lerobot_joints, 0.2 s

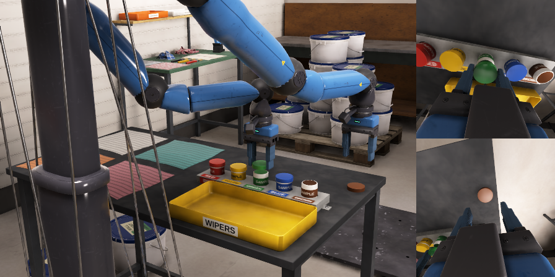R joints 16 43 44 0 -86 -16, 646 -377 964, 0 0 -100, 0 -100 0, 66. L joints -42 30 63 0 -93 42, 474 -139 943, 0 0 -100, 0 -100 0, 52. Torso joints 821. Base. Camera -801 -908 1485, 76 58 -30, 60 -80 -3
{"right_j1.pos": 15.9, "right_j2.pos": 42.8, "right_j3.pos": 43.7, "right_j4.pos": 0.0, "right_j5.pos": -86.4, "right_j6.pos": -16.0, "right_grip.pos": 71, "left_j1.pos": -42.1, "left_j2.pos": 29.6, "left_j3.pos": 63.3, "left_j4.pos": -0.1, "left_j5.pos": -93.0, "left_j6.pos": 42.1, "left_grip.pos": 55, "t1.pos": 820.8, "forward.pos": 0.0, "left.pos": 0.0, "turn_left.pos": 0.0}

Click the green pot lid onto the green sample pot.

{"right_j1.pos": 15.9, "right_j2.pos": 42.9, "right_j3.pos": 43.6, "right_j4.pos": 0.0, "right_j5.pos": -86.4, "right_j6.pos": -16.0, "right_grip.pos": 71, "left_j1.pos": -42.0, "left_j2.pos": 29.7, "left_j3.pos": 61.6, "left_j4.pos": -0.1, "left_j5.pos": -91.4, "left_j6.pos": 42.1, "left_grip.pos": 44, "t1.pos": 820.9, "forward.pos": 0.0, "left.pos": 0.0, "turn_left.pos": 0.0}
